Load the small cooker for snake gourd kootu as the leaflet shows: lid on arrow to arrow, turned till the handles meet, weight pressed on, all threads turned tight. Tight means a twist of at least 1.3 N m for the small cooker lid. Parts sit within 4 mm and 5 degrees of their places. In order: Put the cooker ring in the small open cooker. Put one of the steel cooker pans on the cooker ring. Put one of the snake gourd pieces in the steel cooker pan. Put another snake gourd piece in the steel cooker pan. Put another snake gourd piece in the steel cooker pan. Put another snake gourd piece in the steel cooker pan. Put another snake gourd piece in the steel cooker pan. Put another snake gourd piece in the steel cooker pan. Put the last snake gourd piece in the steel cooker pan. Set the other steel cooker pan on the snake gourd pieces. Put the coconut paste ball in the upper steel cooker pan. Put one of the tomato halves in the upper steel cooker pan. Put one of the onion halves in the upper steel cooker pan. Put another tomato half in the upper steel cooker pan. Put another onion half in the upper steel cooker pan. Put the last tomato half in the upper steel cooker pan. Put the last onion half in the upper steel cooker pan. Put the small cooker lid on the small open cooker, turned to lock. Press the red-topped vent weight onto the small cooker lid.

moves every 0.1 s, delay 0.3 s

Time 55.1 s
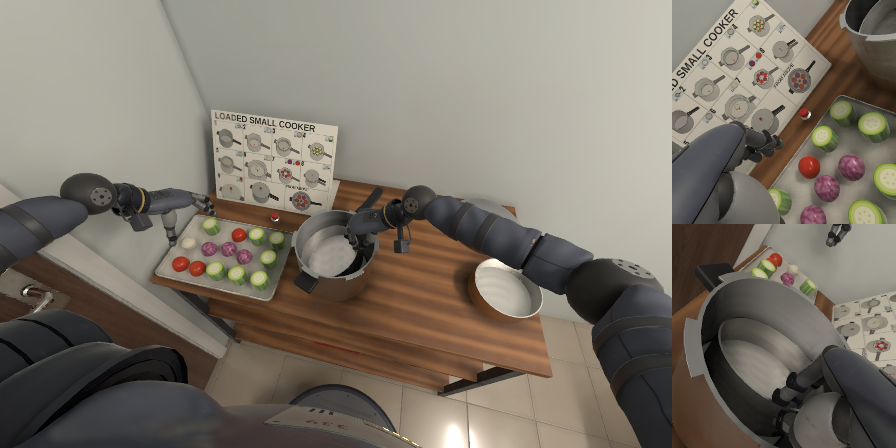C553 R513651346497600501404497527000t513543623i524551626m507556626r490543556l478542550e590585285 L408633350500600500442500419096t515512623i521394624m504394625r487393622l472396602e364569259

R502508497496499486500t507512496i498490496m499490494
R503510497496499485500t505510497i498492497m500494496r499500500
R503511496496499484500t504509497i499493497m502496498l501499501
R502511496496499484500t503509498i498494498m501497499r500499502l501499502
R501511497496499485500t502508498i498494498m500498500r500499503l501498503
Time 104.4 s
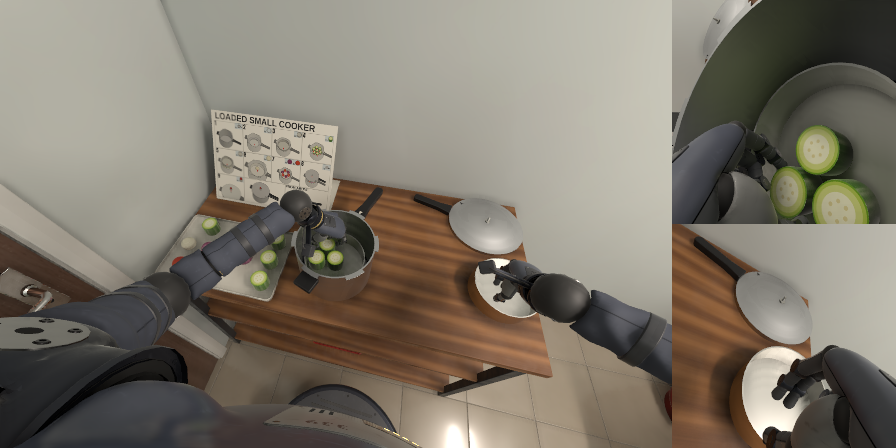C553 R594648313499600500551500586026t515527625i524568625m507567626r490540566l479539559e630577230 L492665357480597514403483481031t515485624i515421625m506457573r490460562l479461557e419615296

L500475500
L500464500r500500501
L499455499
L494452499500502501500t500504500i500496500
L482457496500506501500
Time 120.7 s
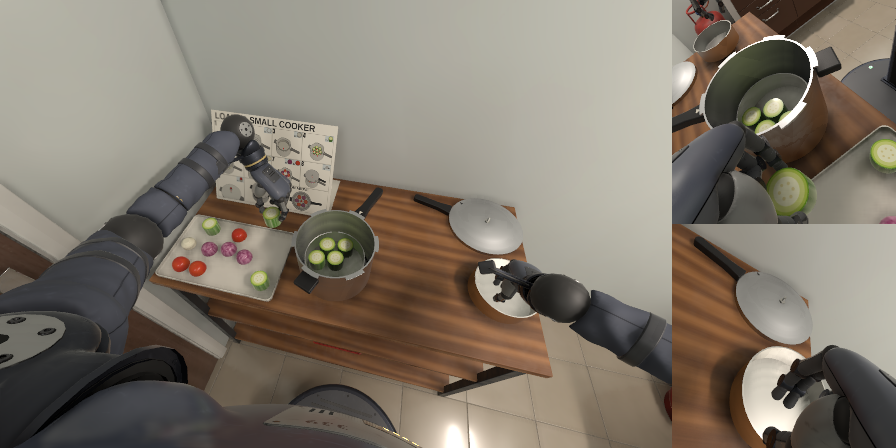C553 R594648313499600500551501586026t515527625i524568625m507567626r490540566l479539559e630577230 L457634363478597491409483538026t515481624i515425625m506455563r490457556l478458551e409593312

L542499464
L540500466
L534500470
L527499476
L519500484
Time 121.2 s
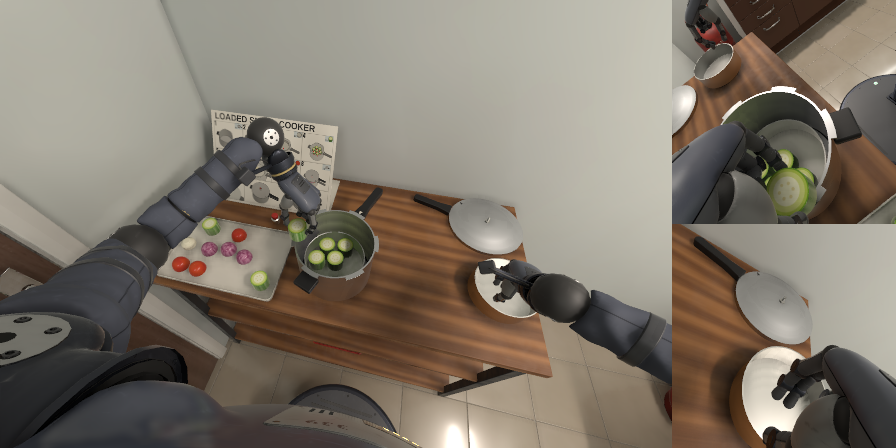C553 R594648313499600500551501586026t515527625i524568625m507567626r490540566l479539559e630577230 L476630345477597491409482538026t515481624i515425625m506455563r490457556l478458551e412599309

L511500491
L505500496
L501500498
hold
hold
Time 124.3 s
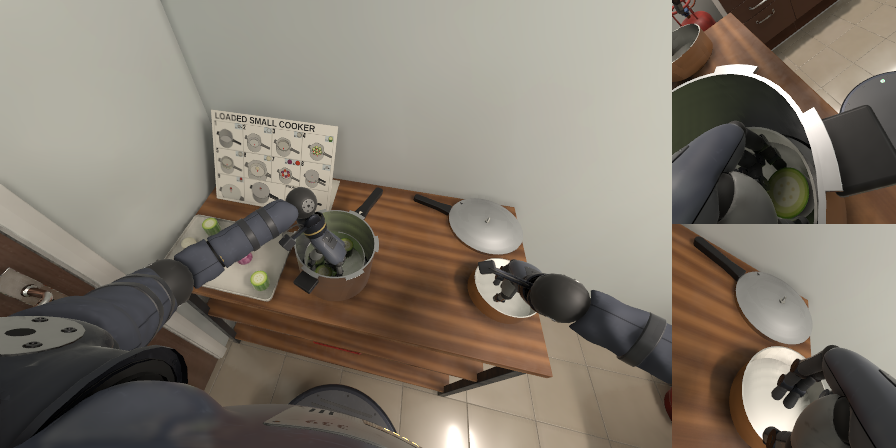C553 R594648313499600500551500586026t515527625i524568625m507567626r490540566l479539559e630577230 L489665334478597490409483538031t515485625i514421625m506457572r490459562l478461556e420612300

L500487500r500501502l500500502
L500474500
L500463500l500500501
L498454500500499500500
L494452500500498500500t501504500i500496500
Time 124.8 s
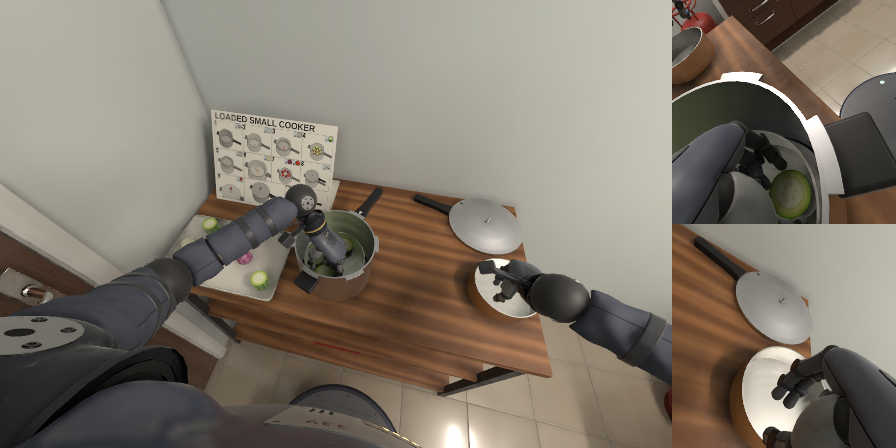C553 R594648313499600500551501586026t515527625i524568625m507567626r490540566l479539559e630577230 L489660334478597490409483538032t515486625i515420625m506456574r490460566l479461559e419610301

L481457500500495500500
L466467499500491500500t500504500
L454480498499488500500
L449490498499487500500
L447495499499486500500
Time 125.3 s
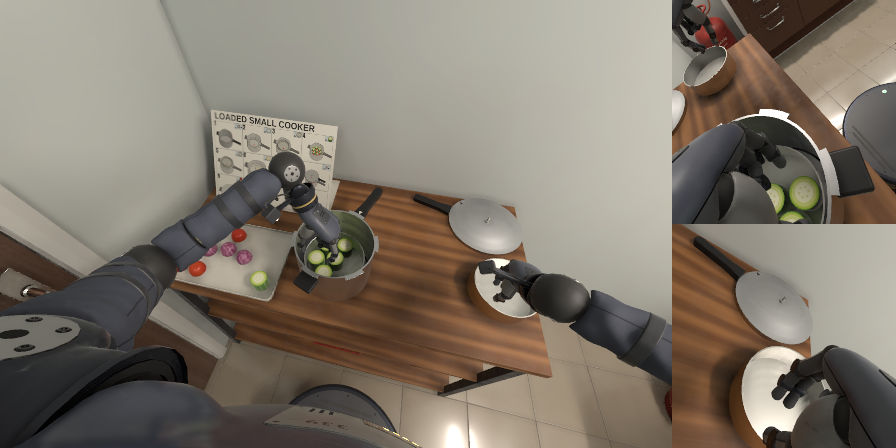C553 R594648313499600500551501586026t515527625i524568625m507567626r490540566l479539559e630577230 L484639334478597490407483533037t515489625i515417625m506456574r490460566l479461559e414605304

L448498499500486500500
L451507499500487501500
L456518499500489501500
L467531499500492500500
L479539499500495500500
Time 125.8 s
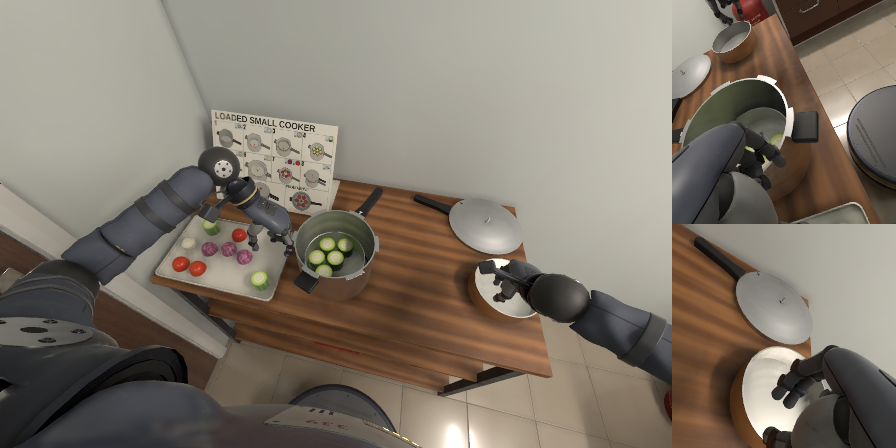C553 R594648313499600500551501586026t515527625i524568625m507567626r490540566l479539559e630577230 L457634333482597484402483508038t515490625i515417625m506456574r490460566l479461559e390597292

L490538500500497500500
L497531500
L500521500
L500513500
hold
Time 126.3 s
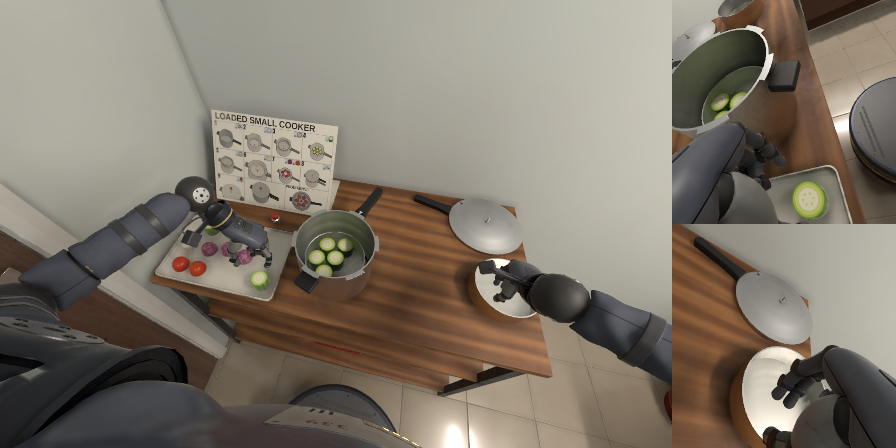C553 R594648313499600500551500586026t515527625i524568625m507567626r490540566l479539559e630577230 L444653333484597482401483497038t515490625i515417625m506456574r490460566l479461559e382596281

hold
L500500500
hold
L500501500
L500504500
L500510500
L500519500
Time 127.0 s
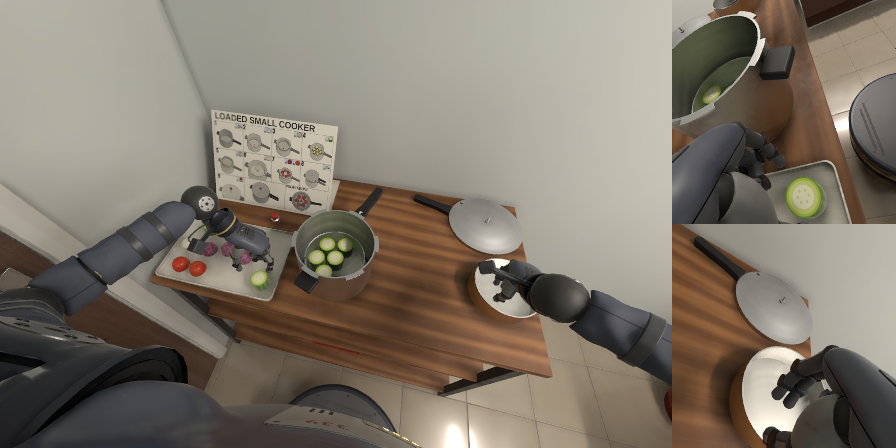C553 R594648313499600500551500586026t515527625i524568625m507567626r490540566l479539559e630577230 L444656333484597482401483497038t515490625i515417625m506456574r490460566l479461559e383597280

L500525500500500501500
L500525499
L500521500
L500516500
L500510500
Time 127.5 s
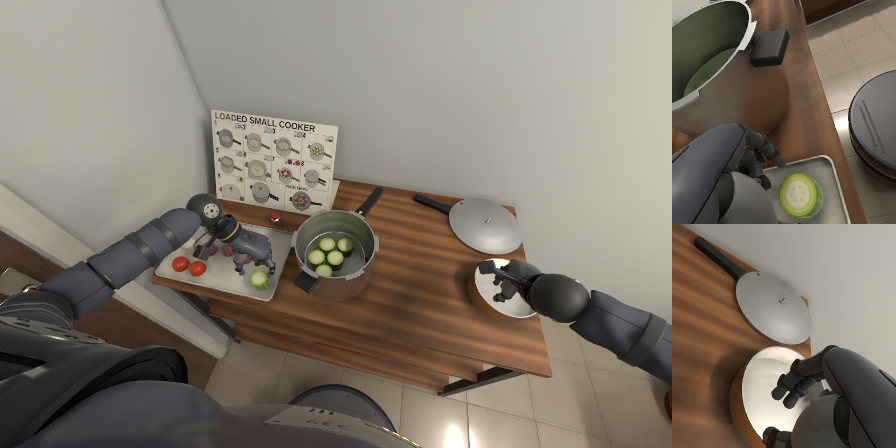C553 R594648313499600500551500586026t515527625i524568625m507567626r490540566l479539559e630577230 L444665333483597482402482497038t515490625i515417625m506456574r490460566l479461559e386601280

L500504500
hold
Lt500495500i500504500
Li500505500
Lt500495500i500505500
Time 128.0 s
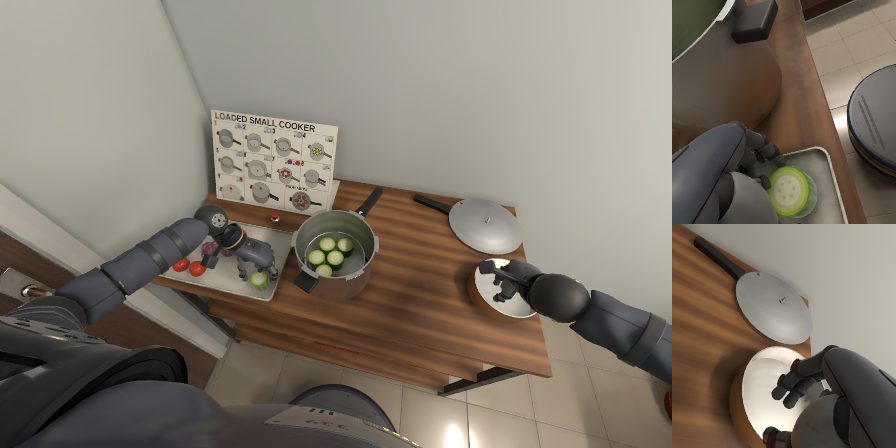C553 R594648313499600500551500586026t515527625i524568625m507567626r490540566l479539559e630577230 L444671333483597482402482497038t515490625i515417625m506456574r490460566l479461559e387603279

Lt500496500i500505500
Lt500497500i500505500
Lt500497500i500505500
Lt500498500i500502500
Lt501494499i501505499m500500499r500500498l500500499
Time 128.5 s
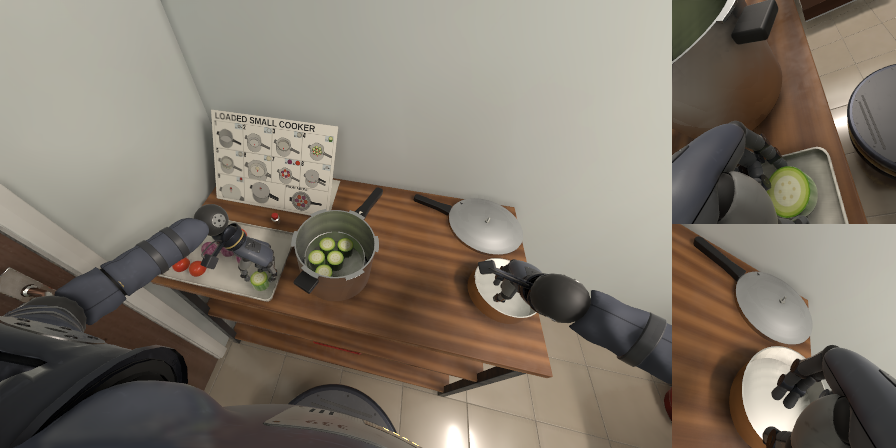C553 R594648313499600500551500586026t515527625i524568625m507567626r490540566l479539559e630577230 L444671333483597482402482497030t515485625i515422625m506456574r490460566l479461559e387603279

Lt501489498i501510498m500500497r500500497l501500497
Lt501489498
Lt501488498i501512498m500500497r500500497l501499497
Lm500500497r500500497l501500497
Lm500500497l500500498
Lm500500497r499500497l500500498
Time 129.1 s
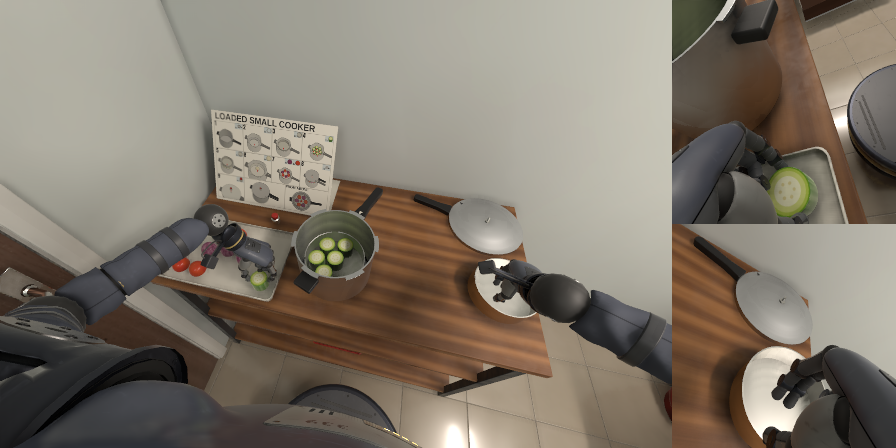C553 R594648313499600500551500586026t515527625i524568625m507567626r490540566l479539559e630577230 L444671333483597482402482497026t515482624i515425625m506456571r491460563l479461557e387603279

hold
Lm500500497r500499497l500499498
hold
L500499500m500500497r500499498l500499498
L500494500
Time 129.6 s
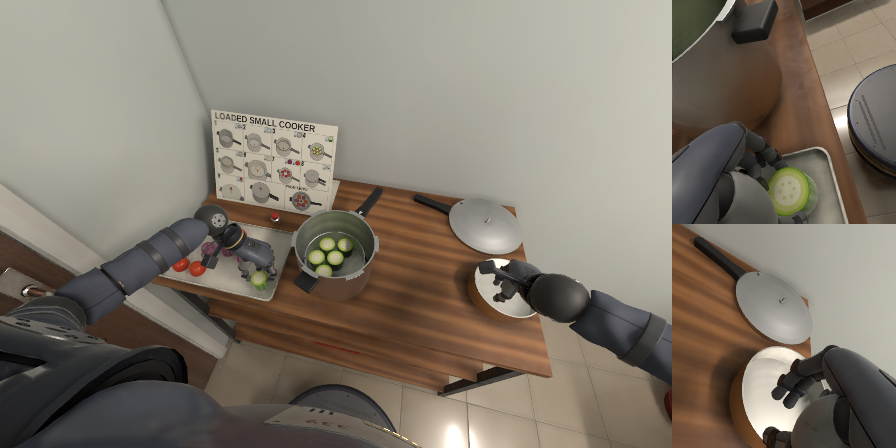C553 R594648313499600500551500586026t515527625i524568625m507567626r490540566l479539559e630577230 L444671333483597482402482497025t516481624i515425625m506456567r490460559l479460554e387603279

L500487500
L500474500t500490498m500499499r500499499l500499499
L500462500
L504454500499499500500
L508450500499498500500t500490499r499498499e493488505
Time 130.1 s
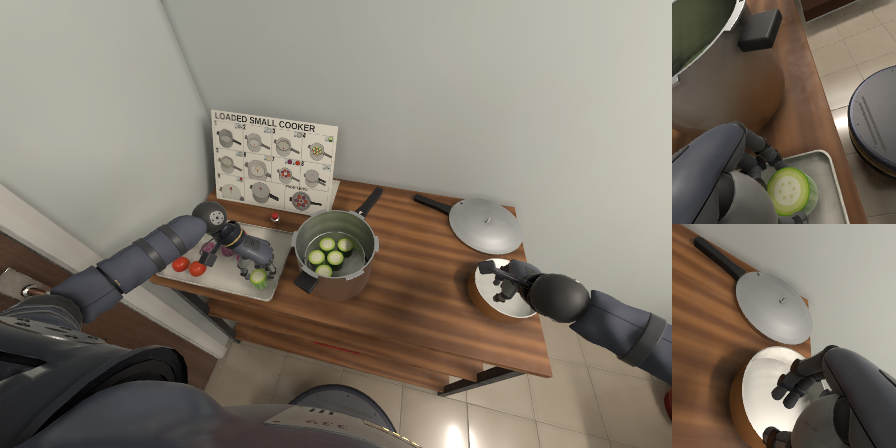C553 R594648313499600500551501586026t515527625i524568625m507567626r490540566l479539559e630577230 L444667333483597482402482497025t516481624i515425625m506456564r490459557l478459551e387602280

L516451500500495500500
L525456500500492500500
L534463501499489500500
L542472501499487500500
L548482501500486500500
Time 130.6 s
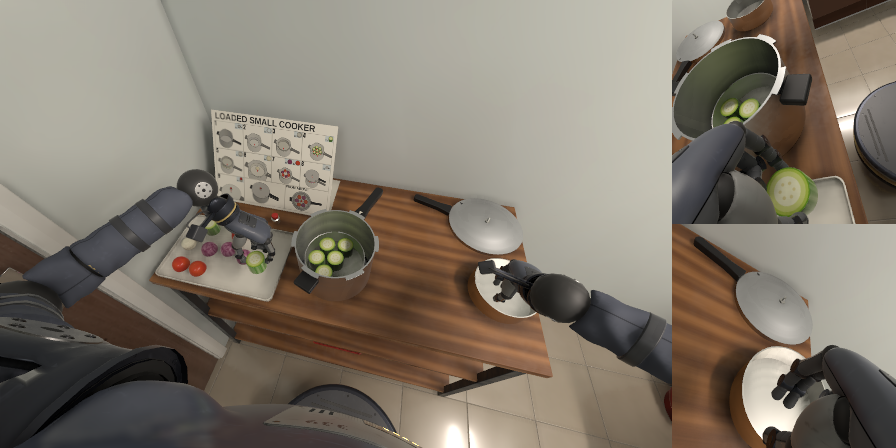C553 R594648313499600500551500586026t515527625i524568625m507567626r490540566l479539559e630577230 L449642333484597481402482492026t515482624i515426625m506455563r490457556l478458551e382595282

L551489501500485499500
L552494500500484499500
L552498500500484500500
L551499501500484500500
L547499501500485500500
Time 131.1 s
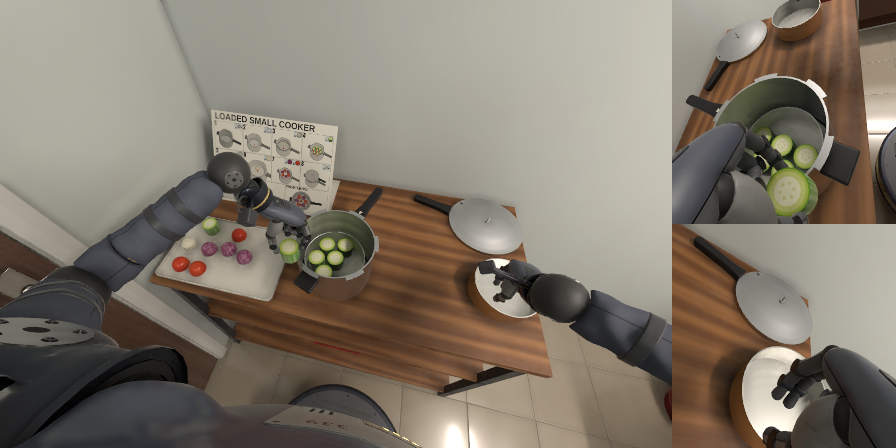C553 R594648313499600500551500586026t515527625i524568625m507567626r490540566l479539559e630577230 L476631333490597477408482465026t515482624i515426625m506455563r490457556l478458551e397603293

L540499500501487500500
L531499500501490500500
L521500500500493499500
L512500500500496499500
L505500500
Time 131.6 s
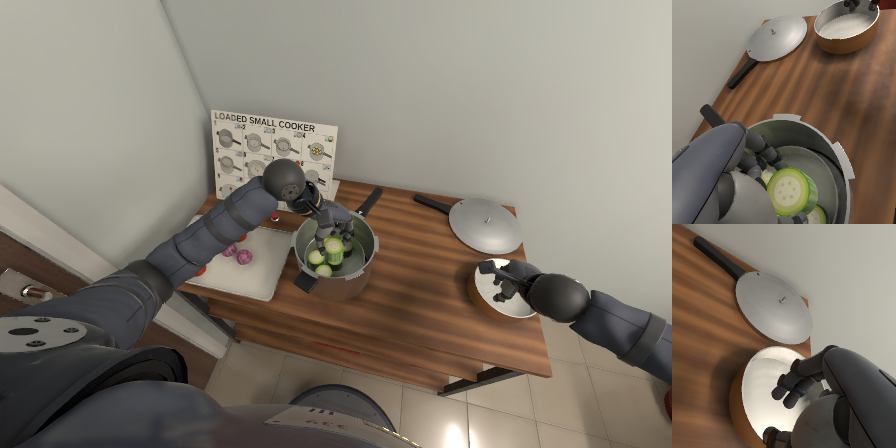C553 R594648313499600500551501586026t515527625i524568625m507567626r490540566l479539559e630577230 L498631333495597476419482444026t515482624i515426625m506455563r490457556l478458551e413609299

hold
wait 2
L500499500
L500502500
L500508500
L499518499
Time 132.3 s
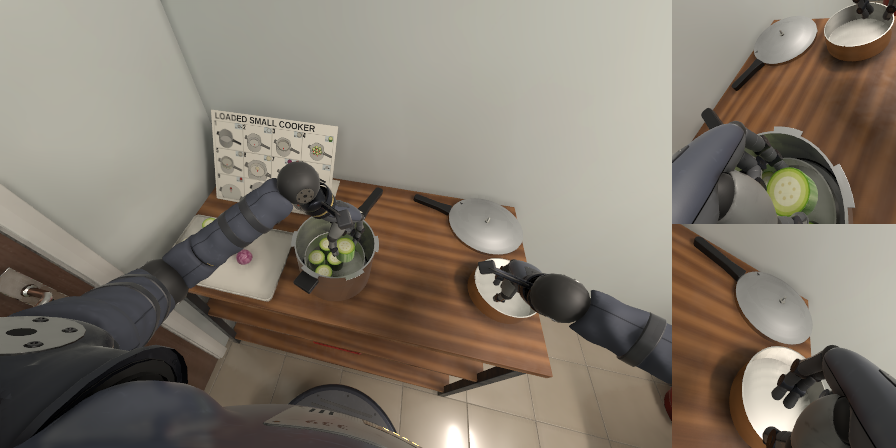C553 R594648313499600500551500586026t515527625i524568625m507567626r490540566l479539559e630577230 L503631333497597475422483440026t515482624i515426625m506455563r490457556l478458551e418611300

L499529499501500500500
L500538499
L500543500
L500543500
L500540500
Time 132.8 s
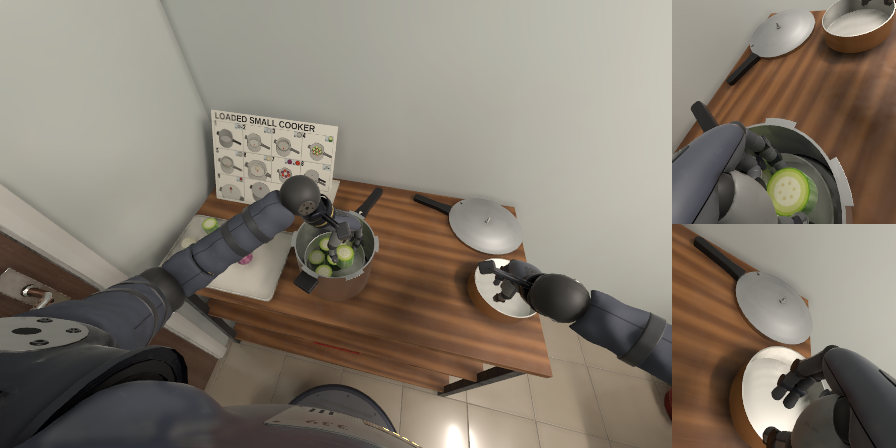C553 R594648313499600500551501586026t515527625i524568625m507567626r490540566l479539559e630577230 L503640333497597476422483440026t515482624i515426625m506455563r490457556l478458551e417613297

L500533500
L500524500
L500517499
L500512500
L500507500t500495499i500506499
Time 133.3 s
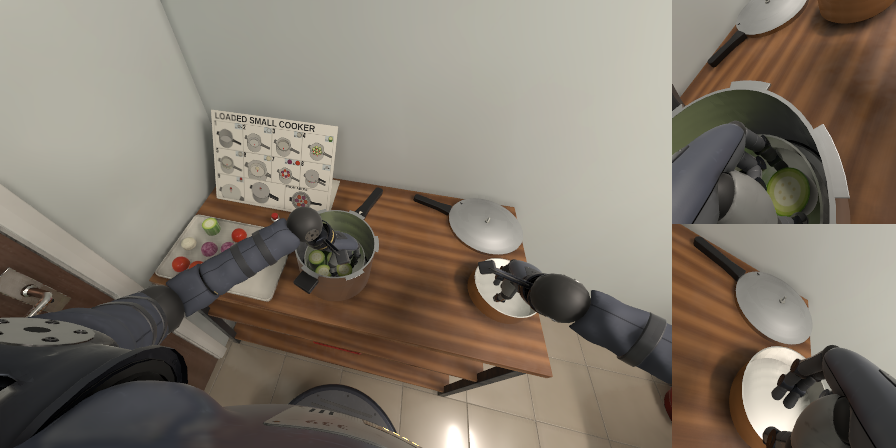C553 R594648313499600500551500586026t515527625i524568625m507567626r490540566l479539559e630577230 L503661333497597476422483440026t515482624i515426625m506455563r490457556l478458551e417617290

L500503500t501500500i500501500
Lt500502500i500498500
Lt500502500i500497500
Lt499502500i500497500
Lt500502500
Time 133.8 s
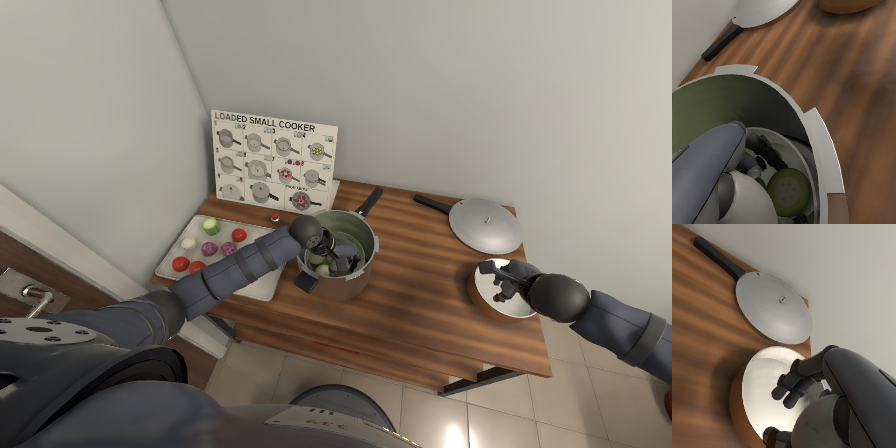C553 R594648313499600500551500586026t515527625i524568625m507567626r490540566l479539559e630577230 L503666333497597476422483440028t515483624i515425625m506455563r490457556l478458551e417619289

Lm500500501r500501501l500500501
Lm500501505r500502504l500501504
Lm500500506l501503504
Lm500500506r500502506l500501504
Lm500500506r500500504l500500502
Li500499500m500501505r500500504l500500502
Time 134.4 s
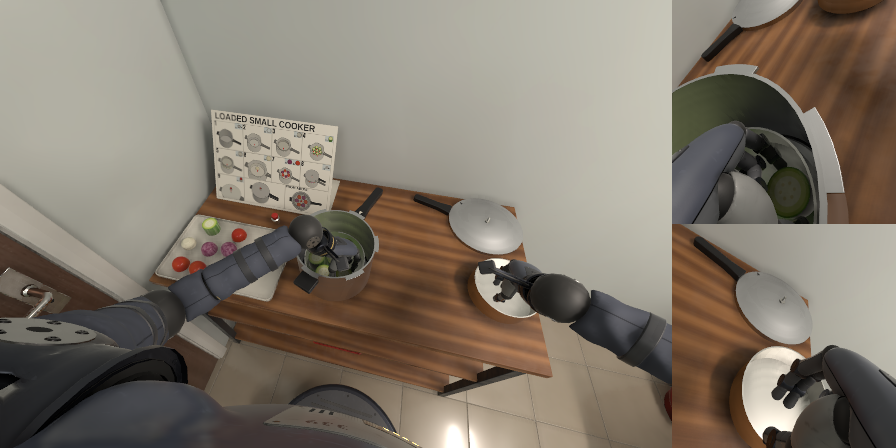C553 R594648313499600500551500586026t515527625i524568625m507567626r490540566l479539559e630577230 L503666333497597476422483440032t515486624i515421625m506456566r490458558l478459553e417619288

Lr500500502l501500502
L500496500r500500502
L500490500r500500502l501500502
L500479500
L500466500
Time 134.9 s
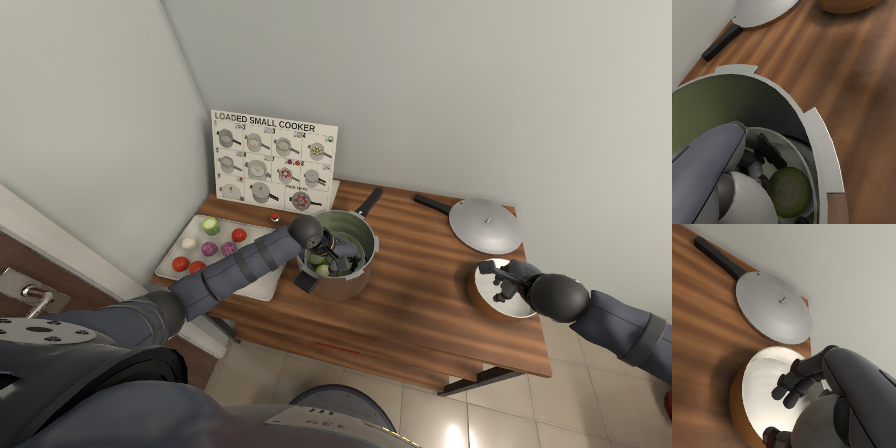C553 R594648313499600500551500586026t515527625i524568625m507567626r490540566l479539559e630577230 L503666333497597476422483440032t515486624i515421625m506457574r490459564l478460557e417619289

L500455500r500501501l500501501
L499448500
L494447503500498500500t500504500i500496500e500490515
L485451507500496500500
L472462511501494500500
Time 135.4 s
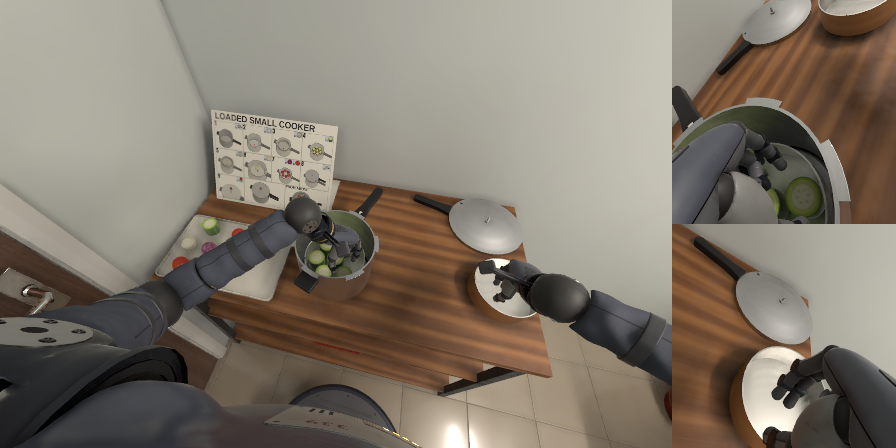C553 R594648313499600500551500586026t515527625i524568625m507567626r490540566l479539559e630577230 L503649333498597476422483440032t515486624i515421625m506457574r490460566l478461559e416616292

L460478517502491500500
L453495520503488500500
L451507521503488500500
L450513521503488501500
L451514521503488501500
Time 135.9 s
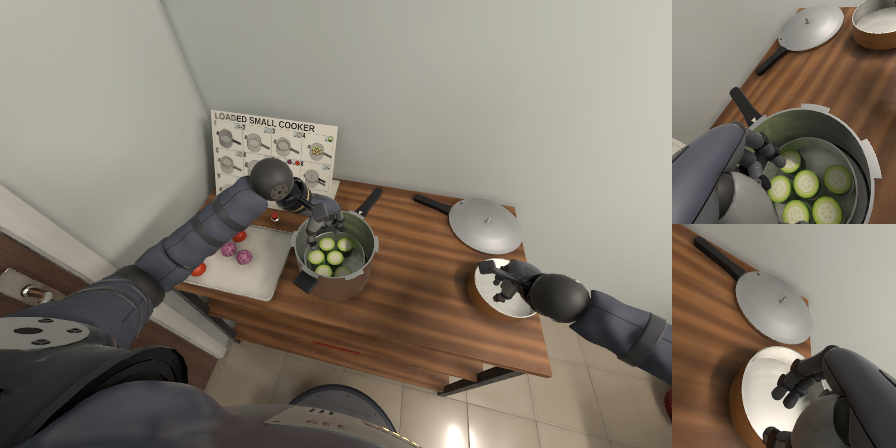C553 R594648313499600500551501586026t515527625i524568625m507567626r490540566l479539559e630577230 L489629339500598479430485430038t515490624i515417625m506457574r490460566l478461559e409610297

L452514521503488501500
L452515521503488501500
L451515521503488501500
L451514521504488501500
L452514520504488502500
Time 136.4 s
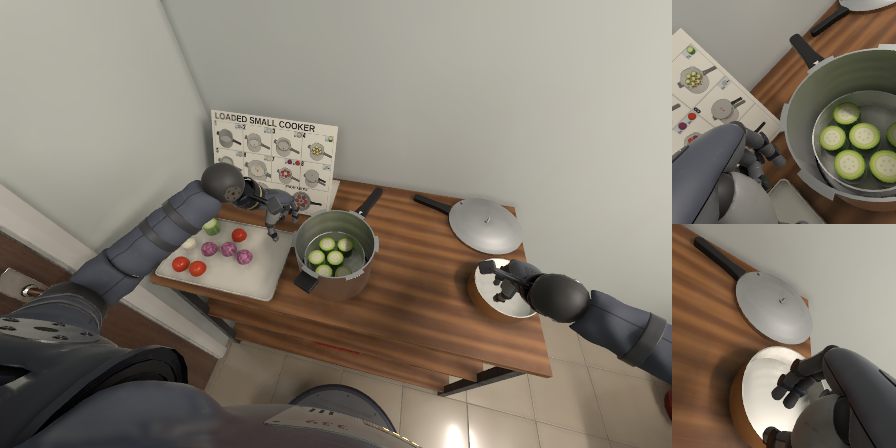C553 R594648313499600500551501586026t515527625i524568625m507567626r490540566l479539559e630577230 L463636351504599485447489416038t515490624i515417625m506457574r490460566l478461559e392604286

L452514520503488502500e491496487
L452514521503488502500
L452515521503488502500
L452514521503488502500
L452514521503488502500
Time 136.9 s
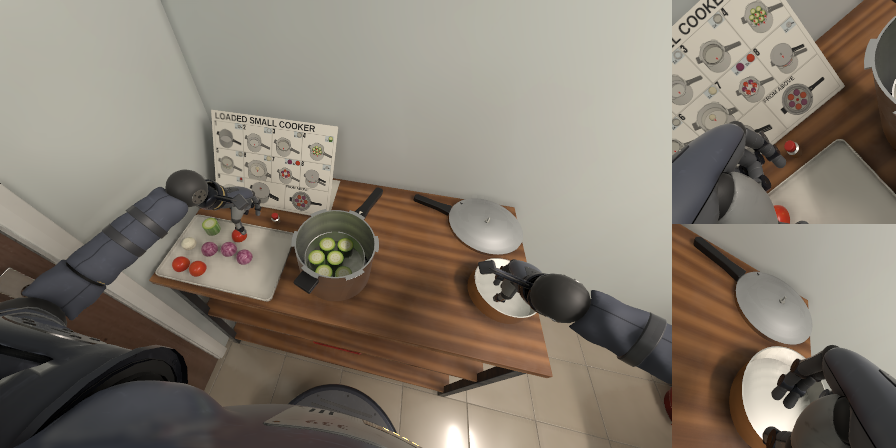C553 R594648313499600500551500586026t515527625i524568625m507567626r490540566l479539559e630577230 L437644363504600492468493406038t515490624i515417625m506457574r490460566l478461559e383599278

L453514520503488502500
L454514519502489502500
L459512518502490502500
L466509515502491502500
L476507511502494502500
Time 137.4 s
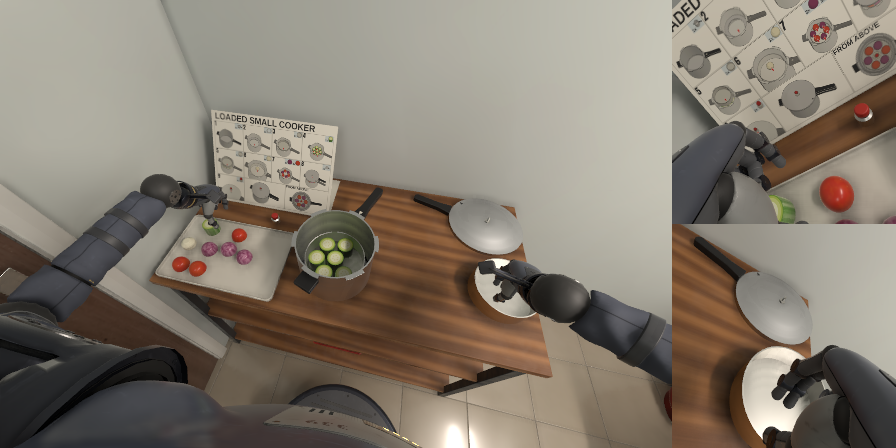C553 R594648313499600500551500586026t515527625i524568625m507567626r490540566l479539559e630577230 L408652376502600497491498400038t515490624i515417625m506457574r490460566l478461559e382599276

L484504507502496502500
L492502504
L497501501
hold
hold
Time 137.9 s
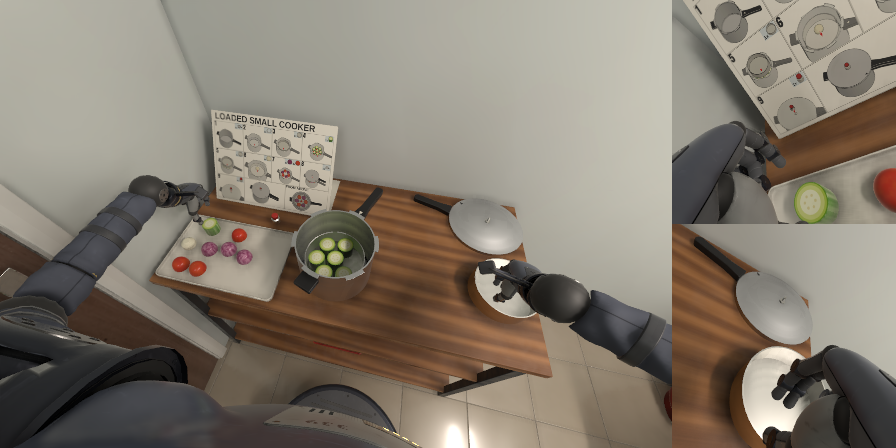C553 R594648313499600500551500586026t515527625i524568625m507567626r490540566l479539559e630577230 L396656381500600500502500400038t515490624i515417625m506457574r490460566l478461559e384599278

hold
L500504500
L500511500499499500500
L501520499
L501526499
L500525500
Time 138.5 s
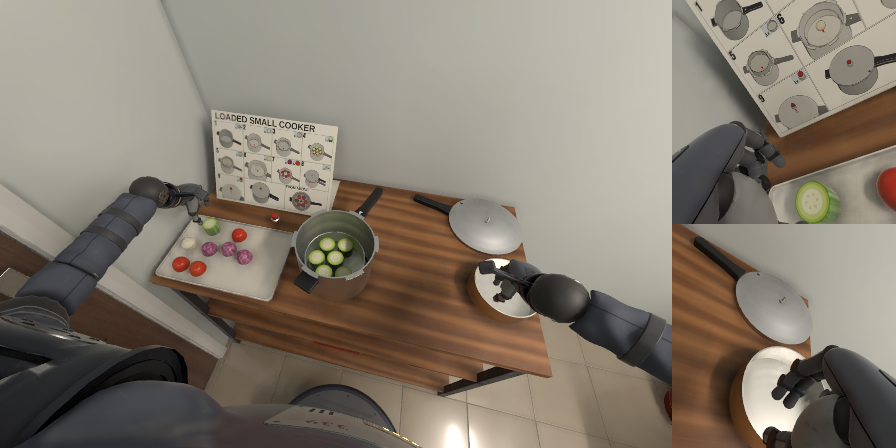C553 R594648313499600500551500586026t515527625i524568625m507567626r490540566l479539559e630577230 L396657381500600500502500400038t515490624i515417625m506457574r490460566l478461559e384600278

L500521500
L500515500
L500510500
L500505500
hold
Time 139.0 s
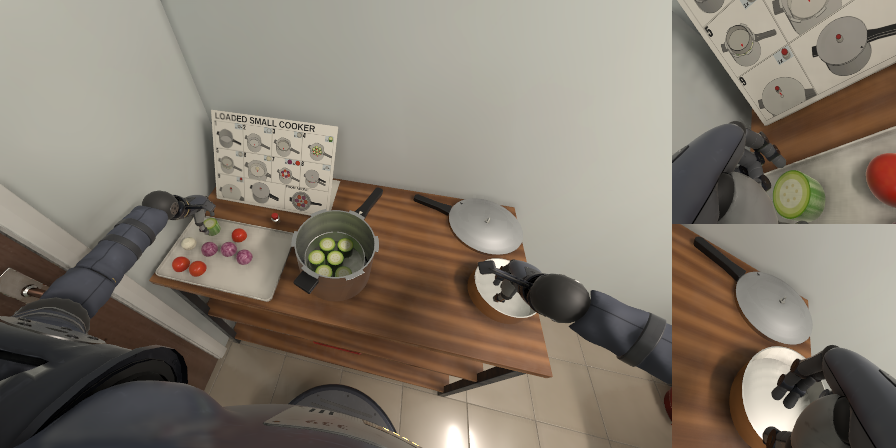C553 R594648313499600500551500586026t515527625i524568625m507567626r490540566l479539559e630577230 L396669381500600500503500400038t515490624i515417625m506457574r490460566l478461559e388604279

hold
Lt500495500i500505500
Lt500494500
Li500505500
Lt500496500i500505500
Lt500497500i500505500
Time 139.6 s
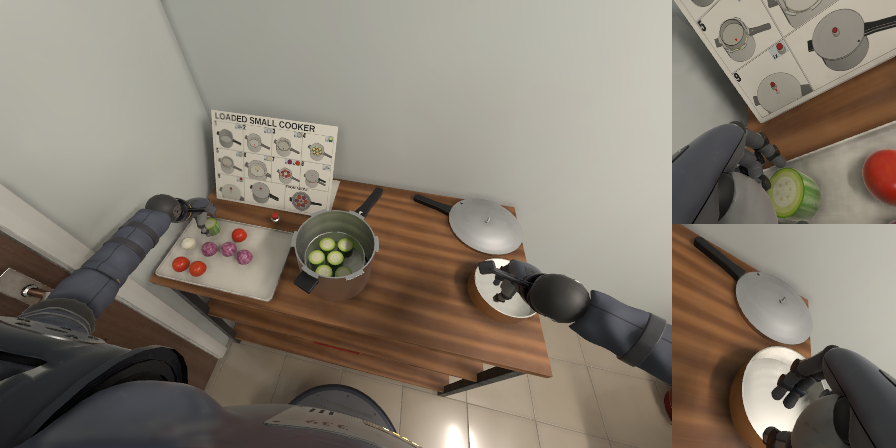C553 R594648313499600500551500586026t515527625i524568625m507567626r490540566l479539559e630577230 L396671381500600500503500400037t515489624i515418625m506457574r490460566l478461559e390605279

Lt500497500i500505500
Lt500499500i500502500
Lt501494499i501505499m500500499r500499498l501499499
Lt501489498i501509498m500500497r500500497l501499497
Li501510498r500500497
Lt501489498i501511498m500500497r500500497l501500497
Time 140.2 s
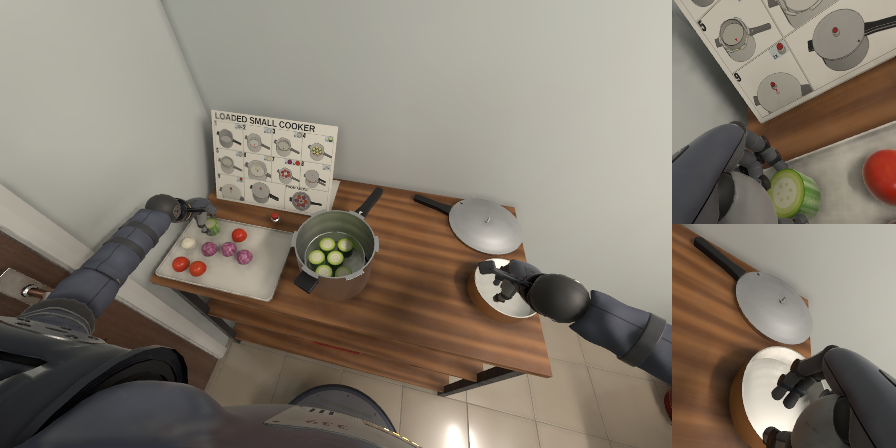C553 R594648313499600500551500586026t515527625i524568625m507567626r490540566l479539559e630577230 L396671381500600500503500400027t515483624i515425625m506457573r490460565l479461559e389605279

Lm500500497r500500497
Lm500500497r500500497l500500498
Lt500490499m500500497r500500497l500500498
hold
Li501511499m500500497r500499497l500499498
hold
L500499500m500500497r500499498l500499498
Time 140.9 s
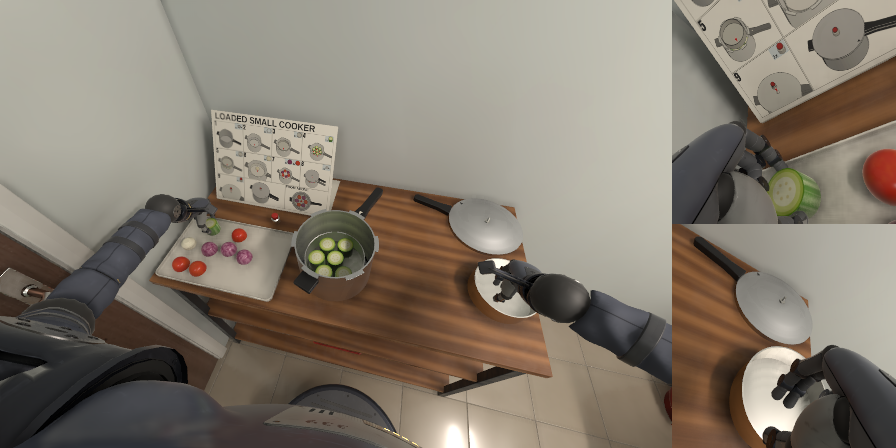C553 R594648313499600500551500586026t515527625i524568625m507567626r490540566l479539559e630577230 L396671381500600500503500400025t515481624i515426625m506457567r490460560l479460554e390605279

L500494500
L500486500m500499498r500499499l500499499
L500473500
L502461499
L507453497m500499500r499499499
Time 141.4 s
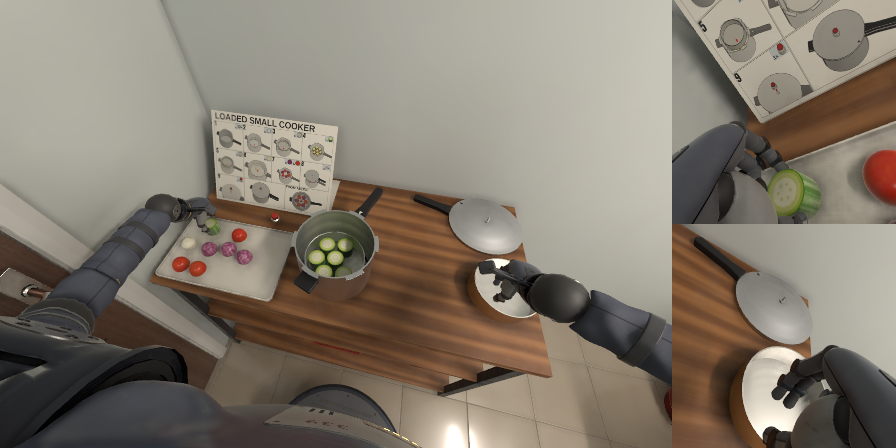C553 R594648313499600500551500586026t515527625i524568625m507567626r490540566l479539559e630577230 L396670381500600500503500400025t515481624i515426625m506457564r490459557l478459552e389605279

L515452495
L526457492500501499500
L536464489
L543475487499501500500
L548484486499502500500
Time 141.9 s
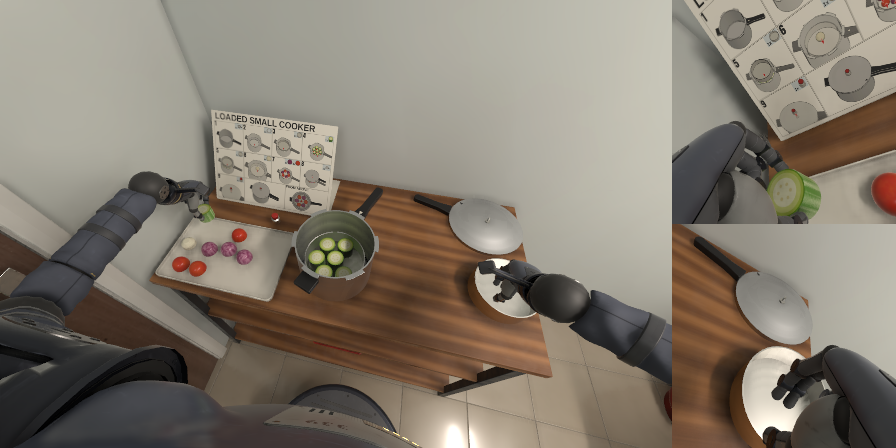C553 R594648313499600500551500586026t515527625i524568625m507567626r490540566l479539559e630577230 L400650380500600500503500400025t515481624i515426625m506455563r490458556l478458551e383598278

L550490485
L551492484500502500500
L551493484500502500500
L551493485
L551493484500502499500
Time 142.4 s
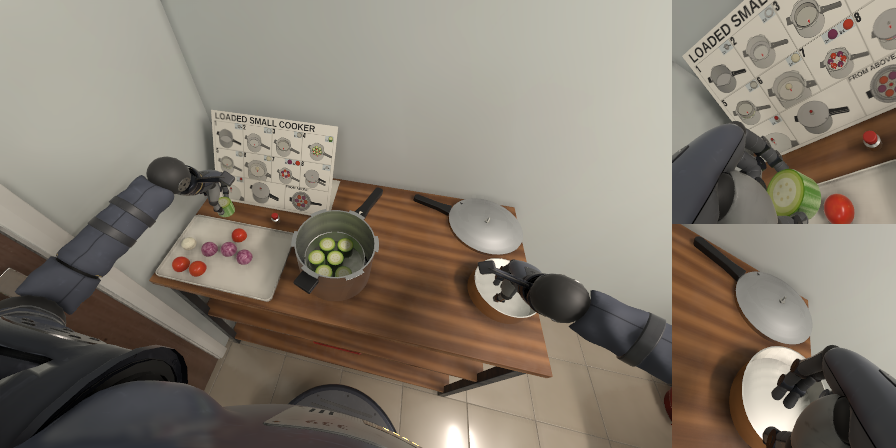C553 R594648313499600500551500586026t515527625i524568625m507567626r490540566l479539559e630577230 L423637373500600500500500400025t515481624i515426625m506455563r489458556l478458551e384600278

L551493484
L551493484499502500500
L551493485
L550493485500502500500
L551493484500502500500
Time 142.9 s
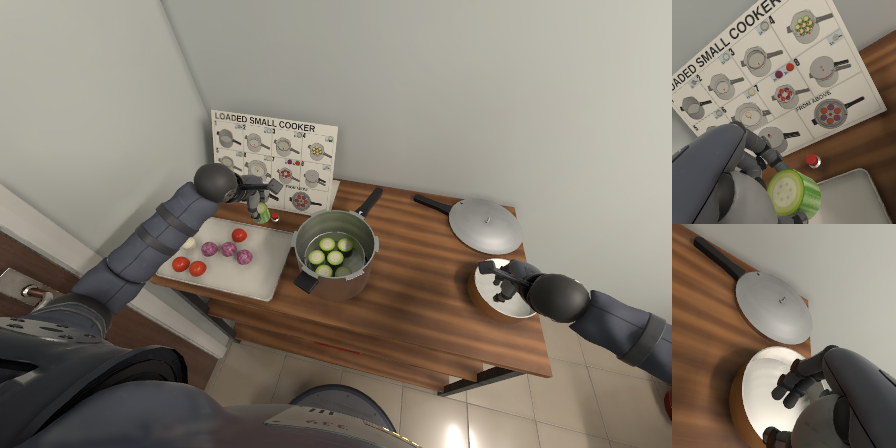C553 R594648313499600500551500586026t515527625i524568625m507567626r490540566l479539559e630577230 L450634364500600500497500400025t515481624i515426625m506455563r489458556l478458551e395608283

L551492484
L551492484500502500500e538508516
L550493484e538506515
L550493485500502499500e541505513
L549493485e542503511
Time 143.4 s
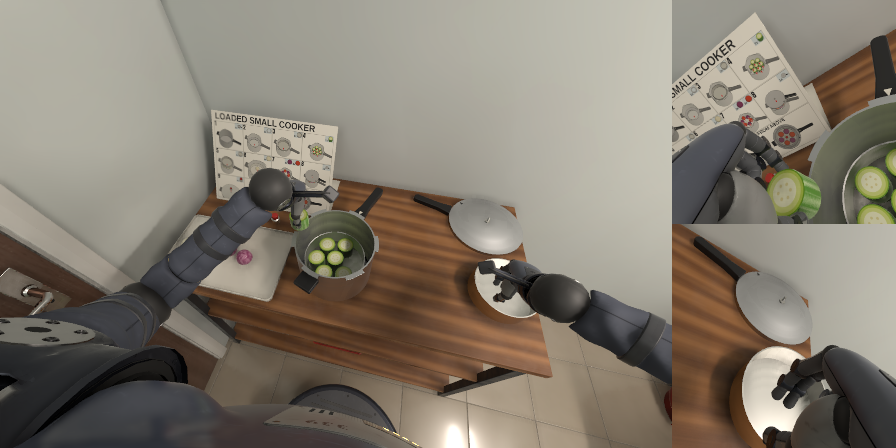C553 R594648313499600500551500586026t515527625i524568625m507567626r490540566l479539559e630577230 L478630355500600500495500400025t515481624i515426625m506455563r489458556l478458551e414615292

L546494486499502500500
L537500488
L527506491500501500500
L513510495
L504509499
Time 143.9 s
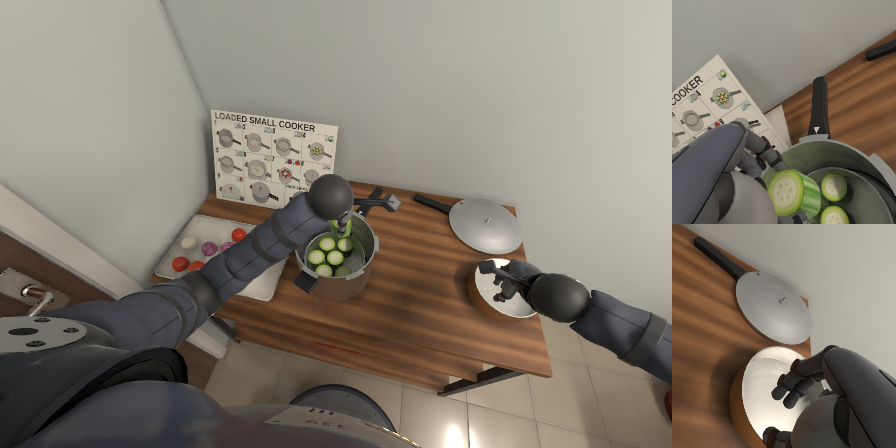C553 R594648313499600500551500586026t515527625i524568625m507567626r490540566l479539559e630577230 L504626347500600499491499400025t515481624i515426625m506455563r489458556l478458551e436617298

L499506500
L499502500
hold
hold
L499503500500498499500
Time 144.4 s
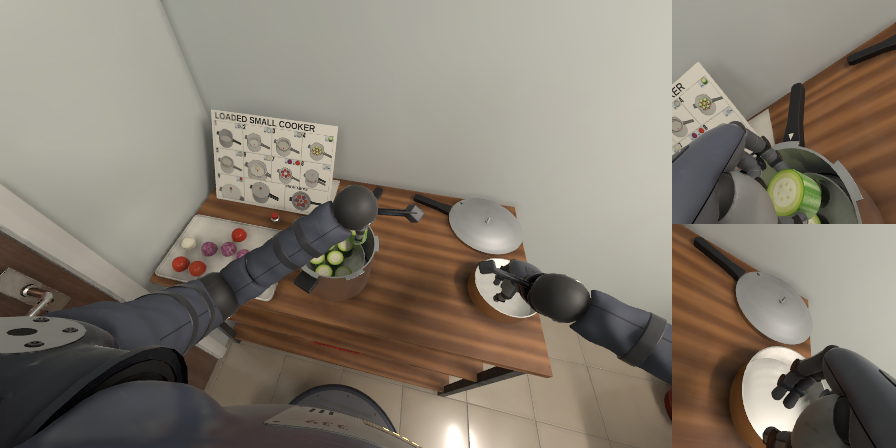C553 R594648313499600500551500586026t515527625i524568625m507567626r490540566l479539559e630577230 L512630345500600499490499400025t515481624i515426625m506455563r489458556l478458551e441619297

L499509500500496497500
L498521500500496496500
L498532500501496496500
L499541500501497498500
L500545499e491507485
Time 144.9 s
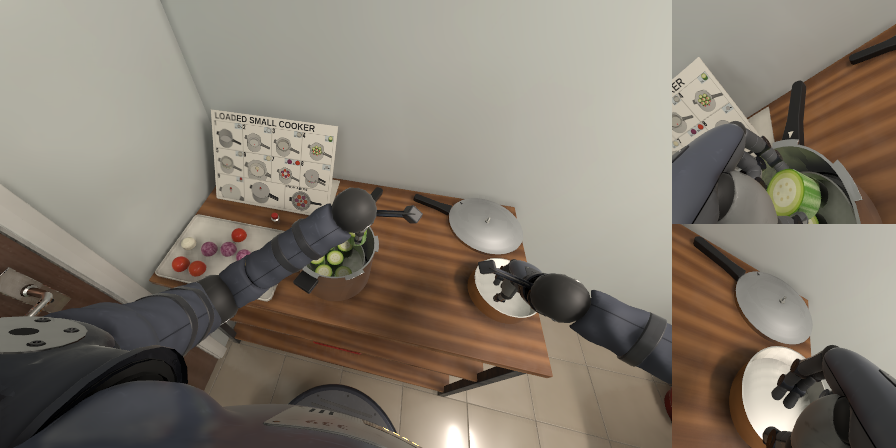C553 R594648313499600500551501586026t515527625i524568625m507567626r490540566l479539559e630577230 L511632345502600499493500400025t515481624i515426625m506455563r489458556l478458551e440620295

L500544499e492505488
L500540500e495504489
L500531500e497503491
L500522500e499503494
L500516499e499502496
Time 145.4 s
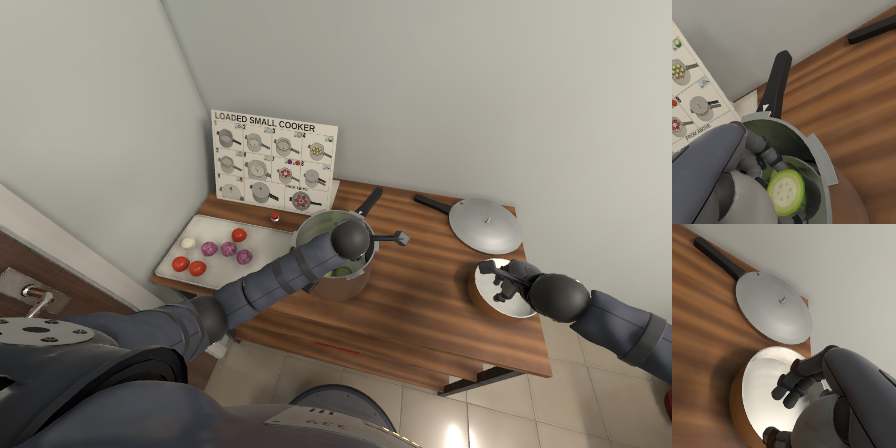C553 R594648313499600500551500586026t515527625i524568625m507567626r490540566l479539559e630577230 L511655345505600500497500400025t515481624i515426625m506455563r489458556l478458551e435624286

L500511499t501492499i501508499
Lt500497500i500503500
L499501500t500501500i500499500
Lt500502500i500498500
Lt500503500i500497500
